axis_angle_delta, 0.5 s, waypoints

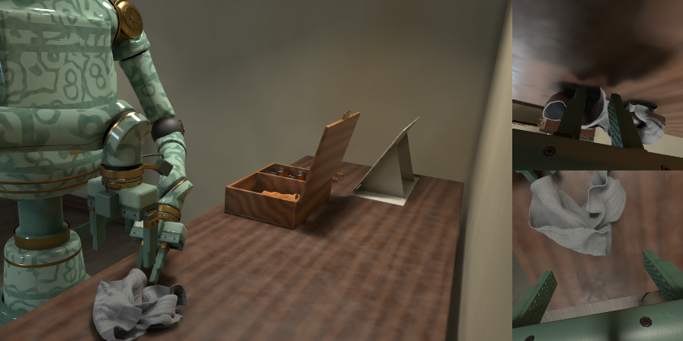R 417 -162 165, 0 0 -100, 100 0 0, 100. L 353 -30 31, 18 -69 -70, 97 26 0, 26. Base. Camera 903 -681 516, -41 87 -28, 89 45 7

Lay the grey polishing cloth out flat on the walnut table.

right position: -0.1 0.0 0.0; rotation: 0.03 -0.05 -1.00 0.5; gripper: 10.1
left position: 0.4 -1.4 -0.2; rotation: 0.36 -0.59 0.72 0.1
base: 0.0 0.0 0.0
